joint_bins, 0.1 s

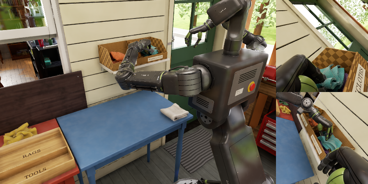R joints 89 69 -54 111 104 -73 0, 446 -237 1228, 13 16 -98, 69 70 21, 28, tips 15 25 124, 21 68 125, 4 68 125, -12 68 121, -27 70 109. L joints 76 23 -62 74 95 -29 -30, 654 -40 1175, 43 -54 -73, -33 66 -68, 4, tips 14 -32 125, 22 -51 126, 1 -51 127, -13 -49 122, -28 -49 109. Torso joints 472. Base. Camera -411 733 1536, 75 -48 -46, -54 -84 -2

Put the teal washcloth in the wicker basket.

128 128 128 128 128 128 128 75 128 128 128 128 128 128 128 128 128 128 128 128 128 128 128 130 128 129 127 130 124 126 0 128 128 128 128 128 128 128 128 128 128 128 128 128 128 128 128 128 128 128
